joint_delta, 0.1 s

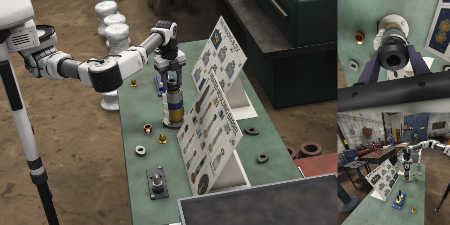R joints 70 97 -88 114 -83 89 -52, 680 -100 175, 0 0 -100, 100 9 0, 50. Torso joints 673. Base. Camera 128 -1751 1166, 25 80 -54, 93 -36 -10

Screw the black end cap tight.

R501511492500508487768490
